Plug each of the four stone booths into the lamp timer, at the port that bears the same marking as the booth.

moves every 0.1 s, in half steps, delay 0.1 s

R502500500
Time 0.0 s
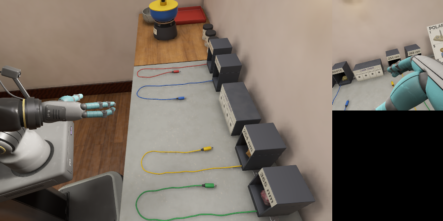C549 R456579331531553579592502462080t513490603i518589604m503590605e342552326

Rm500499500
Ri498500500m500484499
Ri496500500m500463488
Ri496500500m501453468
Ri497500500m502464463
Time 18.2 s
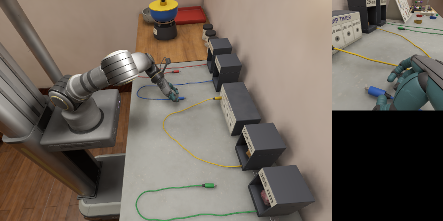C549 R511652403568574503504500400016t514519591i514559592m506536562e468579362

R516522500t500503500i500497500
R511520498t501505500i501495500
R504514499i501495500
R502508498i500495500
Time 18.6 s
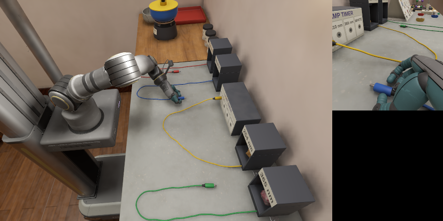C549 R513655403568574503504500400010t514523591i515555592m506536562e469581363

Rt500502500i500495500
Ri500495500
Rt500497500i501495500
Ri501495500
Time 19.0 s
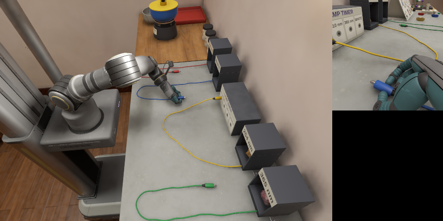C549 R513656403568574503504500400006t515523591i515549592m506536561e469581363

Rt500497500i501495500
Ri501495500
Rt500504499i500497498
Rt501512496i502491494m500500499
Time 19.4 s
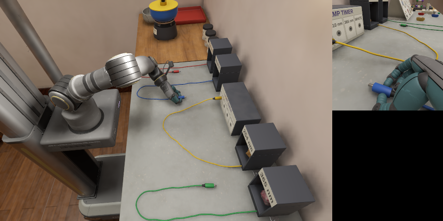C549 R513656403568574503504500400005t515523591i516545592m506536562e469581363

Rt502519492i503486489m500500497
R500496498t502519490i504484487
R503484497t502519490i504482487m500500497
R506468491t502519490m500500497
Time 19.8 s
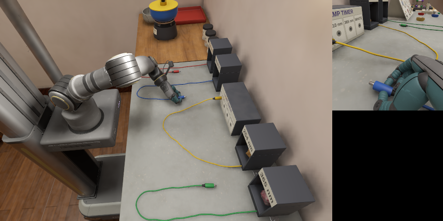C549 R514655403568574503504500400002t515526590i516545592m506536558e469581363

R512446482i504481486
R519428469500500502500m500500497
R532424450499500504500
R542428429499502506500
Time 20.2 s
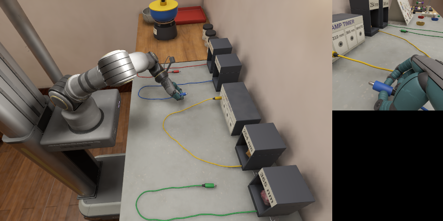C549 R517644398567574503504500400002t515526591i516545592m506536555e465575358

R551448409499502506500m500500498
R556470396501502506500
R557486388501500506500
R558494386501500506500m500501499
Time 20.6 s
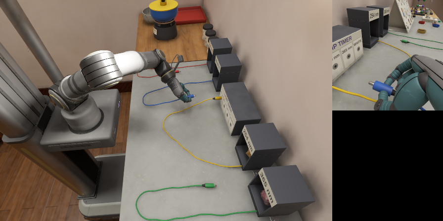C549 R524640384564577502503500400002t515526591i516545592m506536554e458570348

R560498384499500506500
R562500387499500506500
R569508392498500508500
R574516404
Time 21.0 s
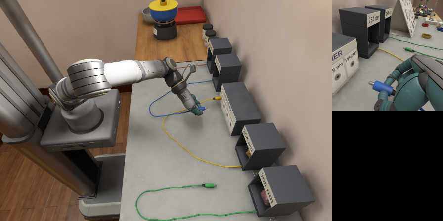C549 R536640364561580502503500400002t515526591i516545592m506537553e453571341

R577528427499500506500
R574538453
R564540477499500504500
R551534493
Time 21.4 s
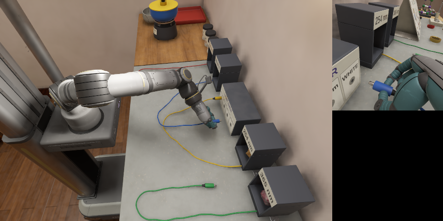C549 R547646356558581502503500400002t515526591i516545592m506537553e458578339

R533522497
R516512500
hold
hold
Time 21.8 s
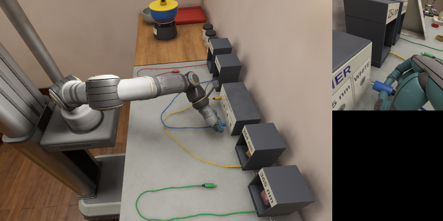C549 R550648356558581501503500400002t515526591i516545592m506537553e460581340

hold
R502502498
R507504497
R509504498
R511502498
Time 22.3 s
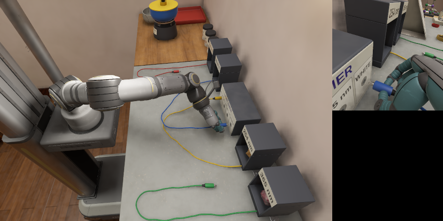C549 R551649356558581501503500400002t515526591i516545592m506537553e461582341

R512500501500502500500
R512500501
R514498503502506502500
R514496503501510504500
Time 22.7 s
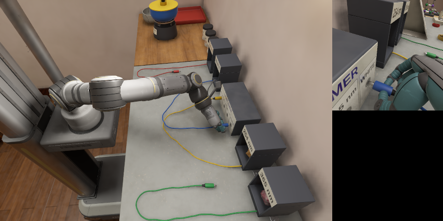C549 R553649356558581501502500400002t514526591i516545592m506537553e462583342

R514496503500512508500
R515496505502510509500
R518498504
R521498505501504504500
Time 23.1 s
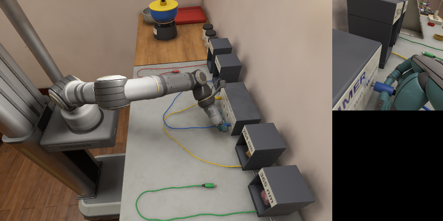C549 R554648357554584498496501400002t513526590i516545592m506537553e465585344

R523498505
R523500507
hold
hold
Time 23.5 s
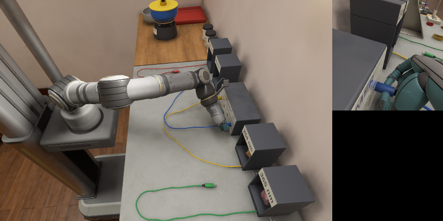C549 R556648357554584497495500400002t511527590i516546592m506537553e466586346

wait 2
R507500504500496500500
R502500502500494500500
R496500501
R494500501500496500500
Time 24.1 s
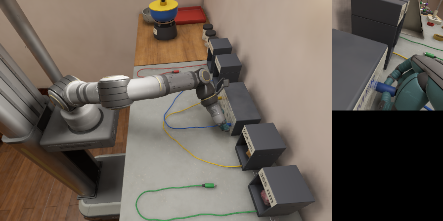C549 R555648357554584498496500400002t511527590i516546592m506537553e465586345

R494500501
hold
hold
hold
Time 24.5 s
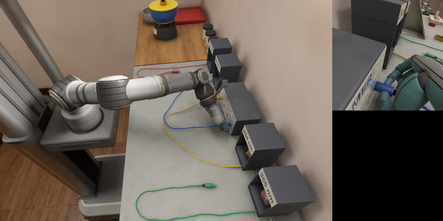C549 R555648357554584499497500400002t513527590i516546592m506537553e465585344

hold
R500500502t502510495i502489493
R500498500t499500500i500499500
Rt500499500i500501500
R500500500t500498500i500501500
Rt500498499i500501499
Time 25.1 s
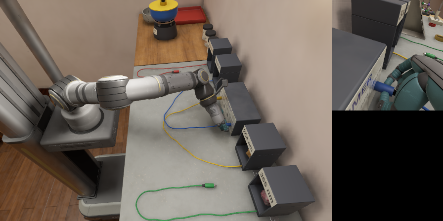C549 R555648357554584499497500400005t512525591i516548593m506537553e465585344

Rt500497499i500502499
Rt500492500i499510498m500499503
Rt501494500i499511498m500500505
Rt502498500i499507499m499500506
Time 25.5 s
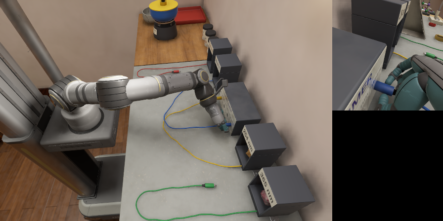C549 R555648357554584499497500400015t512519590i515556591m506537555e465585344

R500496500t502503500m499500505
R490486498i500499501m500500505
R479470495t500499500i499501500
R461456481500500498500t500498500m500500502
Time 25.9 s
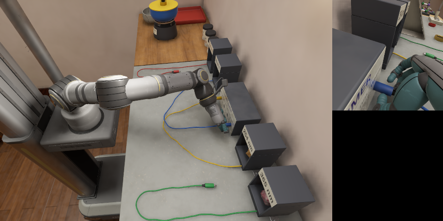C549 R553646357554584499498500400015t514520590i514558591m505537562e464584344

R448450464501500494500
R441460432500500492500i500501500e430444454
R441474405499502487500
R441490385499502487500
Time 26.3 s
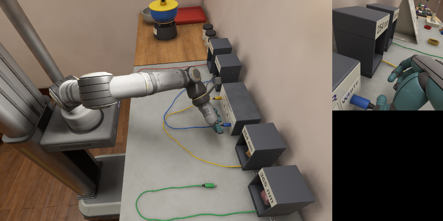C549 R544639346559581499497500400016t514519590i514560591m505537562e454576337

R443502375499502487500
R444506371501500486500
R444508371501500486500
R445510369499502485500
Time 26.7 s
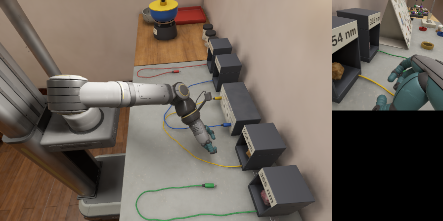C549 R536640325565576498497501400016t514519590i514560591m505537562e440571328

R446512372499502485500
R454526381499502487500
R463542398500500490500
R479556428499500494500
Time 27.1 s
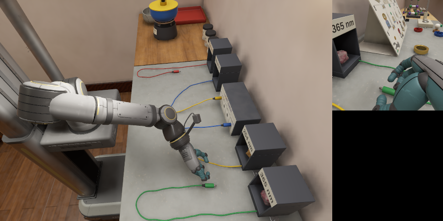C549 R529644307570572498496500400016t514519590i514560591m505537562e430572323

R493558458
R502546480
hold
hold
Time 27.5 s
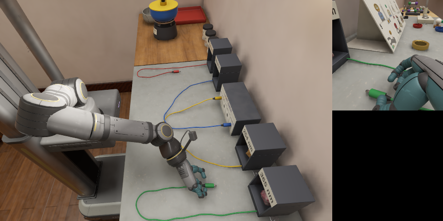C549 R528651303570571498497500400016t514519590i514560591m505537562e430577319

hold
hold
hold
R508506500
R515514499
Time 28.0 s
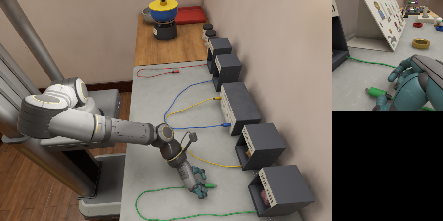C549 R529652303570571497496500400016t514519590i514560591m505537562e430578319

R518520500
R516524501t500502500i500498500
R510520500t500505500i500495500
R504516501
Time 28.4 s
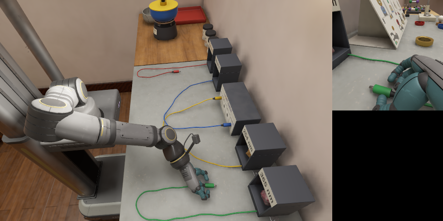C549 R531655303570571497496500400014t514520590i514558591m505537562e433581318

Ri500495500
Ri500495500
R502502500t500499500
Rt500497500i501495500
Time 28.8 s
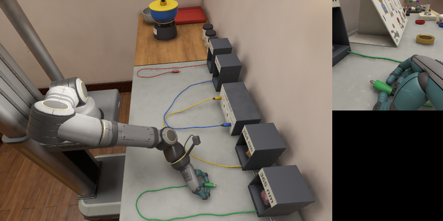C549 R531656303570571497496500400009t514523590i515552591m505537562e433581318

Rt500497500i501495500
Ri501495500
Ri501495500
Ri500495500
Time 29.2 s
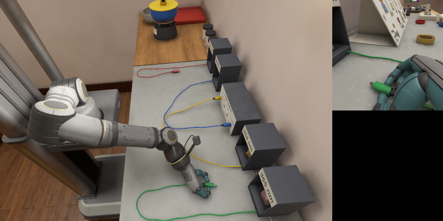C549 R531656303570571497496500400008t514521590i516547592m505537562e433582318

Ri500495500
Rt500506498i500496497m500500499
R500496500t501510497i502493495m500500497
R501484504t501510497
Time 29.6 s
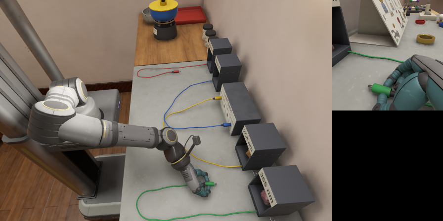C549 R531656303570571497496500400004t515524590i518545592m505537561e433582318

R504464511t501510496i501491494m500500497
R507440526t501511495i498488492m500500497
R509422543t502512494i498486490
R511420572500498502500t502510495i501487491m500500497
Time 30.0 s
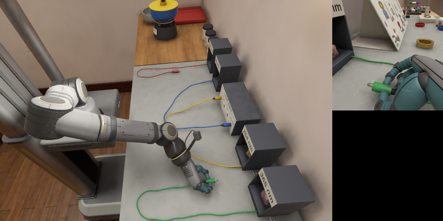C549 R532647308571571497496500400003t514525591i516546592m505537557e432577320

R513430599499496504500t502506496i501489493
R514454624501496506500t502506497m500500498
R513476636501496506500m500500498
R514490642501496506500m500500498
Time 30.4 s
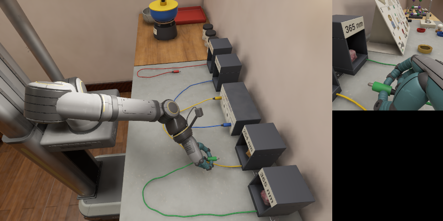C549 R534640324569573499498500400003t515525591i517546592m505537555e436571326

R511496644
R511498646501496504500
R513502644501496504500
R520506642501494506500
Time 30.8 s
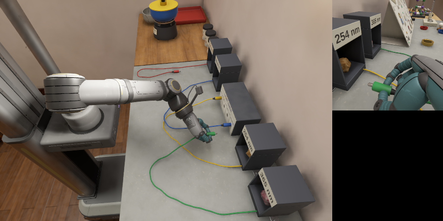C549 R536639347567574500500500400003t515525591i517546592m505537553e446571332

R530514636
R544526608499496504500
R557538578499496504500
R558542545
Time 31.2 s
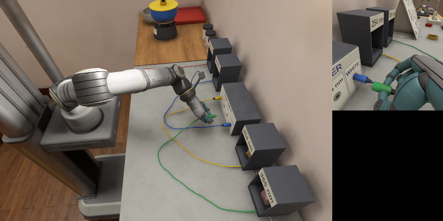C549 R544644366565576502503500400003t515525591i517546592m505537553e458577341

R552538524t501507496i501488492m500501499
R535526510t501509495i502487491
Rt501506497i501489493
hold
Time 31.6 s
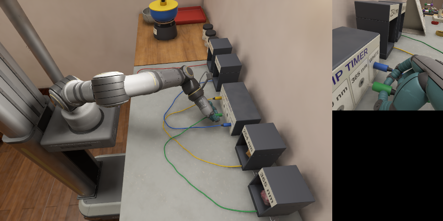C549 R549648368564577502503500400004t515525591i516546592m505538553e464582345

hold
hold
R502498498
R507498497
R509498498
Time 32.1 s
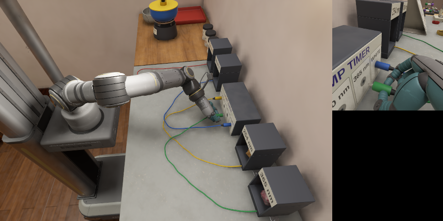C549 R550648368564576502503500400004t515525591i516546592m505538552e464583345

R511498498
R512498501500502500500
R512498501
R512498501500506500500
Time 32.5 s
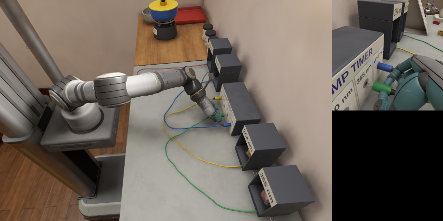C549 R551648368564576502503500400004t515525591i516546592m505538552e465584345

R512500503500508500500
R514498503500508500500
R516498503500506502500t501508496i502487492
R520498502500506502500t502510495i503486490
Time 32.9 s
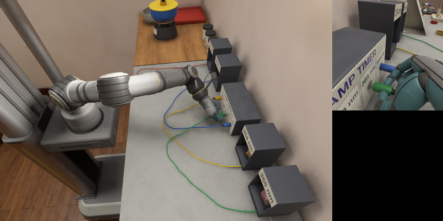C549 R553648369564577499499500400004t514525590i516546592m505538552e466585347

R520500502t502512494i503484489
R524500503t503514493i504483487
R523500505t504516491i505481485
hold
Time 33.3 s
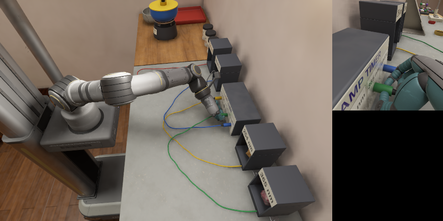C549 R554648369564577498497500400003t512526590i515546592m505538552e468586349

R518498504500500498500t504517491
hold
hold
hold
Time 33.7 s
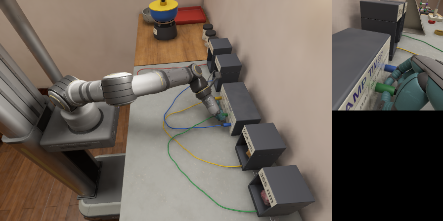C549 R555648369564577498496500400002t511527589i515547593m505538552e468587349

R508500502500496500500
R500500500500494500500
R496500499500494500500e492486492
R492502498e491486494
R492500498
